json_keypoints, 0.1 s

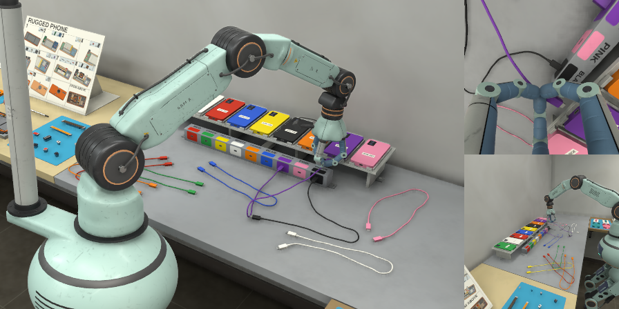R 523 -296 89, -13 2 -99, 99 -5 -14, 1, tips 0 -11 131, 7 2 133, -7 1 133. Base. Camera -864 -771 1019, 74 41 -53, 48 -87 0
{"arm": {"points": [539.2, -298.2, 208.4, 512.5, -295.6, 90.9, 533.5, -296.8, 88.0], "thumb": [0.0, -10.9, 131.0], "index": [7.1, 1.9, 133.3], "middle": [-7.5, 1.4, 133.2]}, "base": [0.0, 0.0, 0.000]}

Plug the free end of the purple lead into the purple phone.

{"arm": {"points": [552.4, -300.8, 202.8, 525.6, -298.8, 85.4, 545.4, -299.7, 82.6], "thumb": [0.0, -10.8, 130.7], "index": [0.3, 0.3, 129.3], "middle": [-0.2, 0.5, 129.0]}}
